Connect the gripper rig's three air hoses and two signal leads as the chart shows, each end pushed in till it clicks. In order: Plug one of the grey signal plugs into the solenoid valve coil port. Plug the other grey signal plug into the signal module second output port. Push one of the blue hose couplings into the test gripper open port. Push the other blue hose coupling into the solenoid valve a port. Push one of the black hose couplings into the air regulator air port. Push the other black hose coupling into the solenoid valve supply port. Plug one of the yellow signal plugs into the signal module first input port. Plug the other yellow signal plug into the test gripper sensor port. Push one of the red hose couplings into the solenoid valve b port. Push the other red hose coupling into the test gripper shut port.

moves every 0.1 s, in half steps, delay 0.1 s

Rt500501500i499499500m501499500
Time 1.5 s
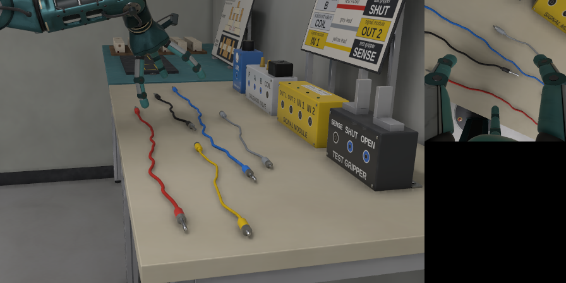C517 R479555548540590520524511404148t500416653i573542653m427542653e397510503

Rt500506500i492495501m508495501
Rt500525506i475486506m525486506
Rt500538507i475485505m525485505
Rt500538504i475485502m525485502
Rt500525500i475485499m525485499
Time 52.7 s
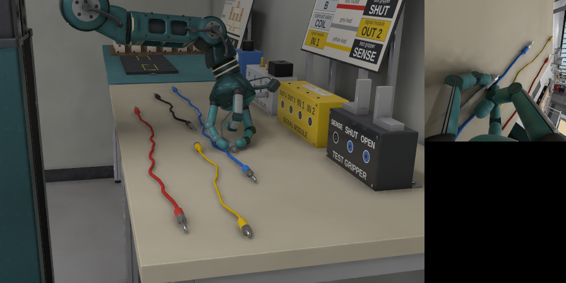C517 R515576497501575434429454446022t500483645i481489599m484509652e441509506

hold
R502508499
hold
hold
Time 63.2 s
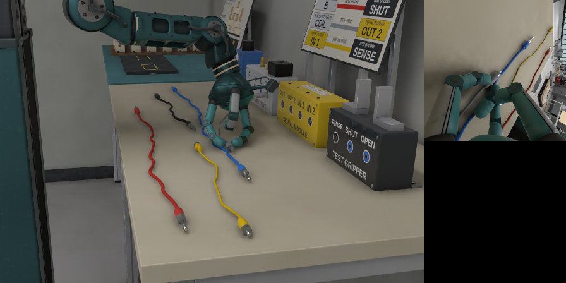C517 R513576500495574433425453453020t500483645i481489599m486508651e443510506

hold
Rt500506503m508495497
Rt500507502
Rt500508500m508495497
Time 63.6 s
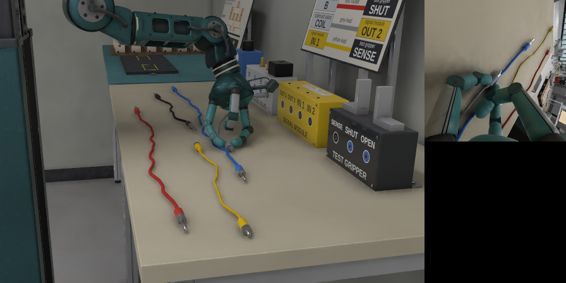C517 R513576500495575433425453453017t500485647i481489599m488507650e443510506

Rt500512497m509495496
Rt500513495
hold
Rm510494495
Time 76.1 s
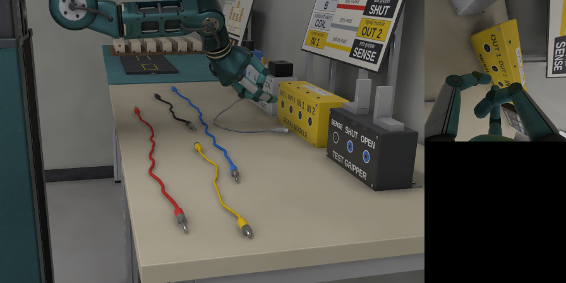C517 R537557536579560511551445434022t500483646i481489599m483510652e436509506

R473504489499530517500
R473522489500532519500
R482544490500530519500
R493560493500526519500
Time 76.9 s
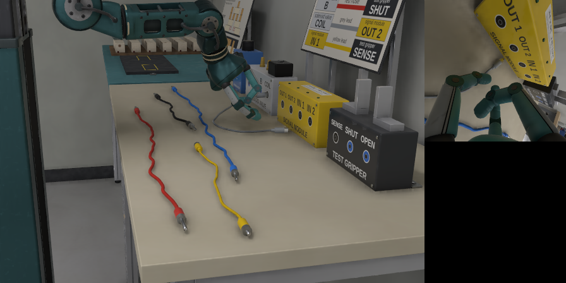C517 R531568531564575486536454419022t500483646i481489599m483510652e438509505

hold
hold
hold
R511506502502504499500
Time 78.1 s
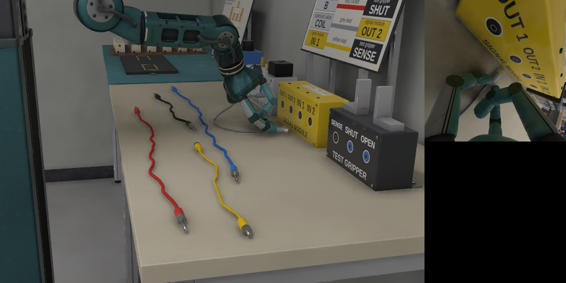C517 R540576532564575481529454416022t500483646i481489599m483510652e447510508

R501506502
hold
Rm499501501
R500504500m498501502
Rm497502502
Rt500508501m498501502
Rm505497501
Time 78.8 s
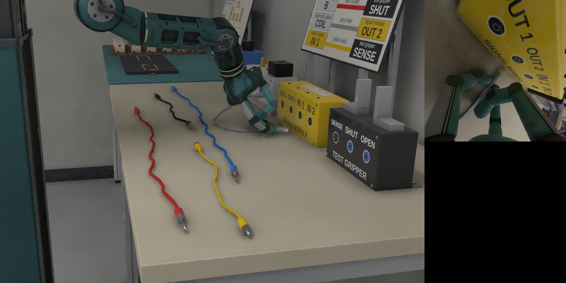C517 R540576532564574481529454416022t500483646i481489599m484509652e448510508

Rt500509500m510494496
Rt500511497
Rt500512496
Rt500514493m505497497
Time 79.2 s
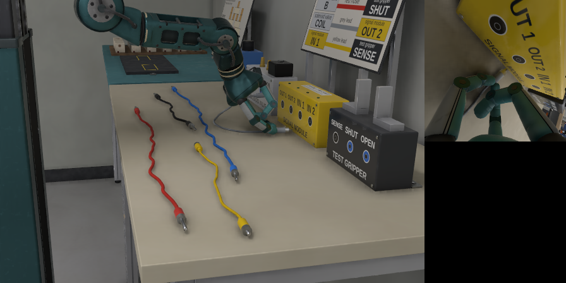C517 R540577532564575481529454416012t500491647i481489599m489506651e448510508

Rt500512493
Rm507496497
Rm508496496
Rt500510493
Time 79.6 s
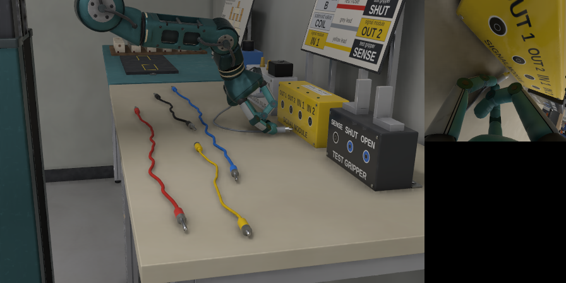C517 R540577532564575481529454416011t500494648i481489599m488507651e448510508

Rm508496496
hold
hold
R496494501
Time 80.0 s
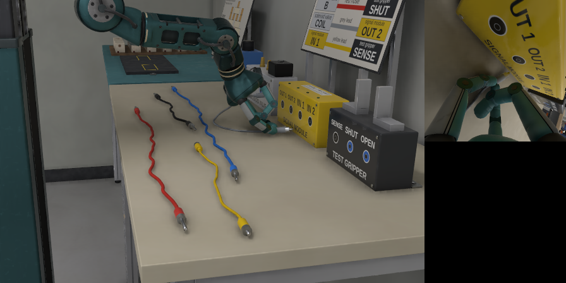C517 R540577532564575481529454416011t500494648i481489599m488507651e448510508

R490486499502498499500
R490486499502494499500
R490490499500492500500
R489492502498488501500
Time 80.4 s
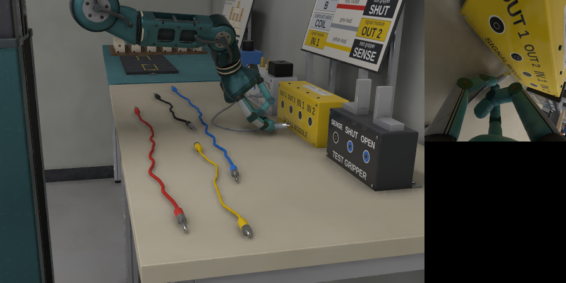C517 R538574532564575483531454417011t500494647i481489599m487507651e446510507

R487490502499486503500
R484490501499482503500
R484488501499480503500
R481486500499478503500
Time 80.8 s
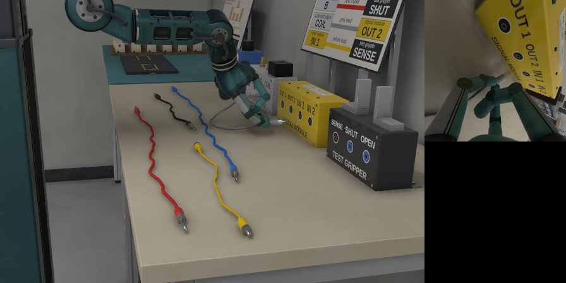C517 R535572532565576490542455421011t500494647i481489599m487507651e443510507

R481486500501478504500
R479488501501478504500
R481488500499478503500
R482488502499478503500
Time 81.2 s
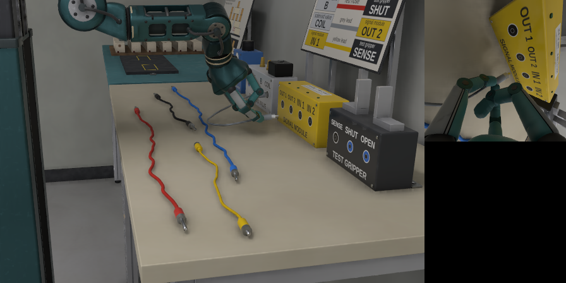C517 R531569533563577501555456429011t500494647i481489599m487507651e440509506

R482488502499480503500
R484490501499482503500
R486490500501484502500
R488492500501486502500
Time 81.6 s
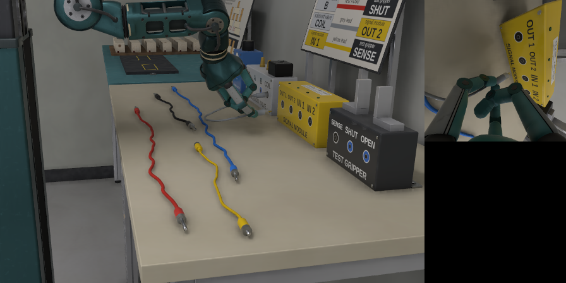C517 R527567533561578511566457439011t500494647i481489599m487507651e439509507

R491494501499490503500
hold
hold
R500500500500500500500
hold
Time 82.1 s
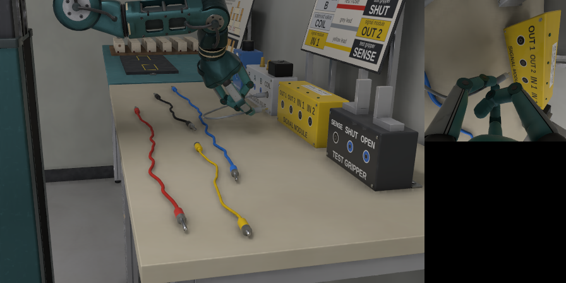C517 R526566534559579514570458443011t500494647i481489599m487507651e438509507

hold
R511500502
R522500505499500503500
R530502506
R533502507498502504500
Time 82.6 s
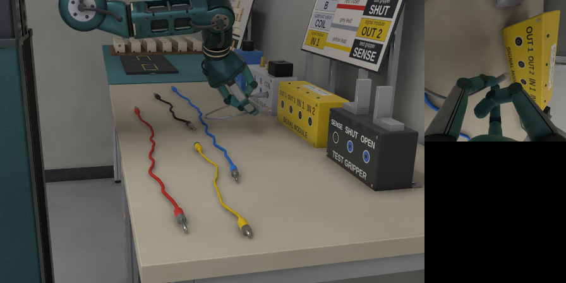C517 R529566534559580514570458443011t500494647i481489599m487507651e441510507

R536502508498502504500
R536502508499502503500
R530502506
R522500505
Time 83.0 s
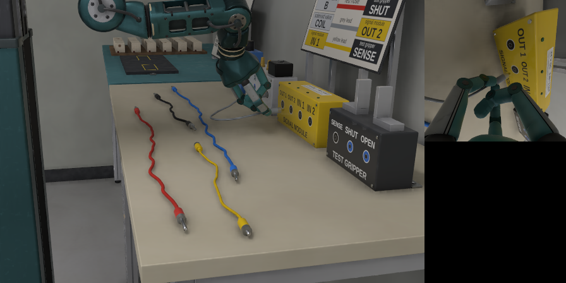C517 R536567536557581513571459442011t500494647i481489599m487507651e450510508

R515498505
R512500504
R511500502
R510500501
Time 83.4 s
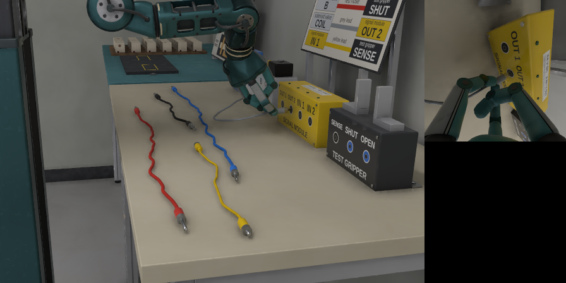C517 R539567537557581513571459442011t500494647i481489599m487507651e454510509

R510498501500500500500
R511498502
R512498504
R514498503
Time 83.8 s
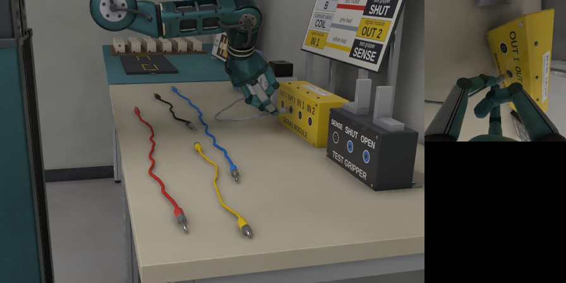C517 R540567537556582513571460442012t500494647i481489599m487507651e455510509

hold
hold
hold
hold
R517496504501500494500
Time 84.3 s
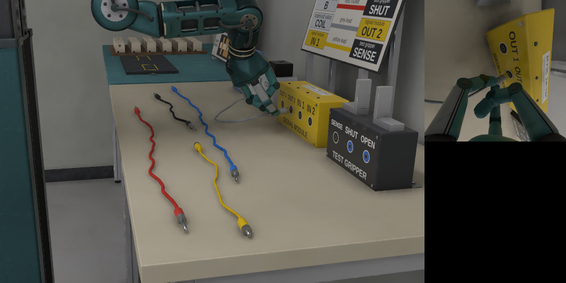C517 R541567537556582512571460442011t500495647i481489599m487507651e456510509

R522494505502500492500
R526492507502500489500
R532490508
R534492509502498492500
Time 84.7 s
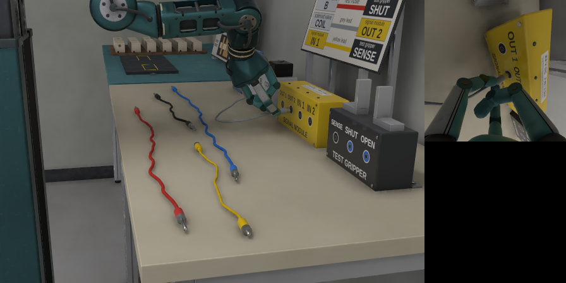C517 R541567537558580513570459441012t500495647i481489599m487508651e455510509

R532496508
R530496506
R529496505
R518498502499500498500
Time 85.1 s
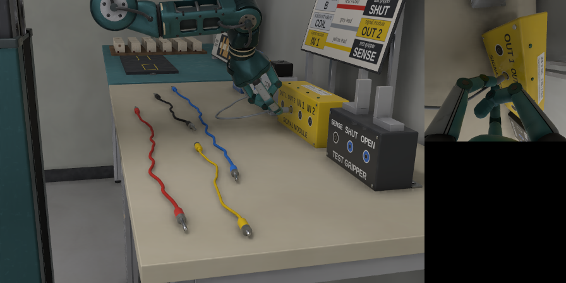C517 R542566537559580513570458442012t500495647i481489599m486508651e456509509

R507500500499500503500
R499504498499500503500
R491504497499500503500
R491502497
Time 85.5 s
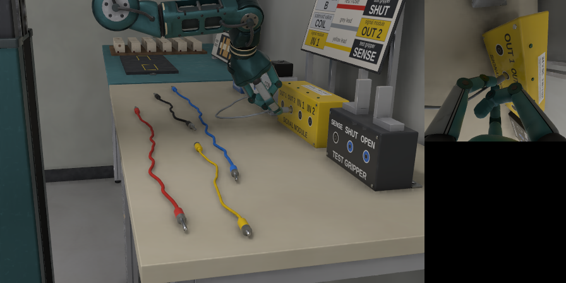C517 R542566537558581513570459442012t500495647i481489599m486508651e456510509

hold
hold
hold
Rt500506496m505497498
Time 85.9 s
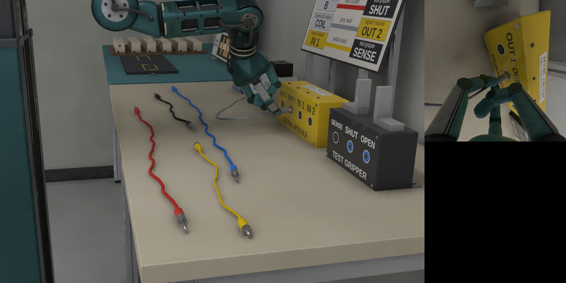C517 R541566537557581513571459442012t500495647i481489599m486508651e456510509

Rt500492501m494503500
hold
Rt500492501m495503499
Rt500492501m498501501
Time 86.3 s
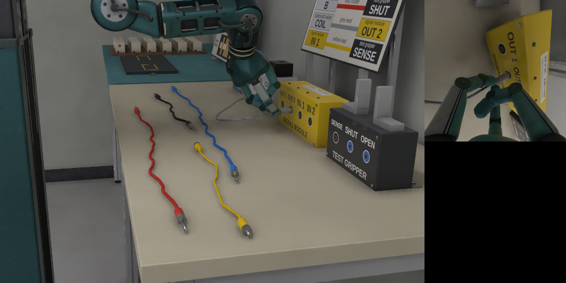C517 R541567537557581513571459442017t500490647i481489599m483510651e455510509

Rt500492500m501500501
Rt500493500
Rt500498499
Rt500501498
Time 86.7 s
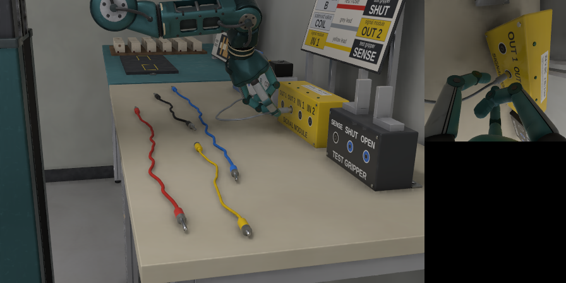C517 R541567537557581512571459442025t500481648i481489599m482510652e455510509

Rt500503498
hold
Rt500501499
hold
R497496499
R489480498
R481462496
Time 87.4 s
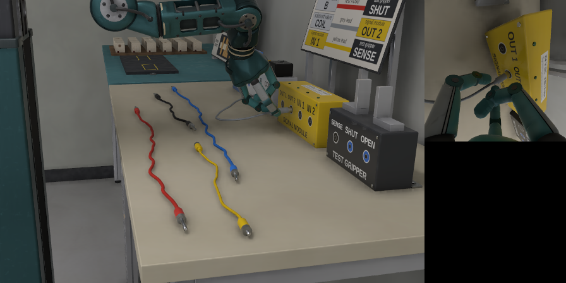C517 R541566537557581512571459442023t500483645i481489599m482510652e455510509

R471452492500508500500
R465452487499518498500
R470468479496532498500
R479484471496544498500
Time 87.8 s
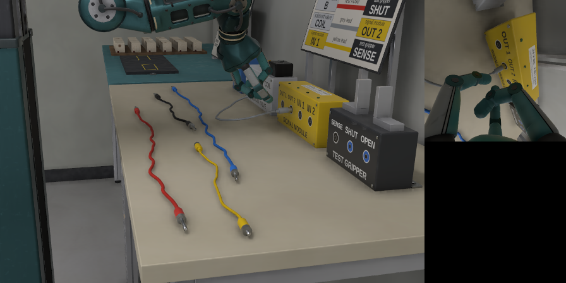C517 R535557535558581509567459438023t500483645i481489599m482510652e448510508

R483494463496550498500
R483496456496550498500
R483498452496550498500
R481500448496550498500
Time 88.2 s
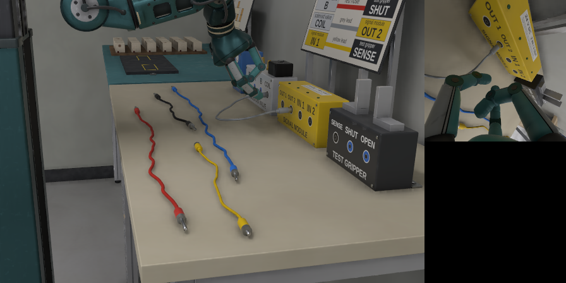C517 R531555526558580486541456420023t500483645i481489599m482510652e441509506

R480500447496550498500
R478500445496552498500
R480500444496552498500
R480502444496550498500
